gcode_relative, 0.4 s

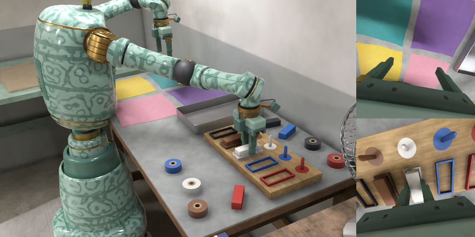R 411 -703 51, -1 -1 -100, 1 -100 1, 27. L 411 -37 201, 0 0 -100, 0 -100 0, 110. Base. Camera -167 -1555 689, 34 83 -45, 91 -41 -8

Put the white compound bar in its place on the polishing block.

T1 G91 G1 X0.1 Y0.1 Z-0.4 A0.2 B-0.1 C-0.1 S44.0
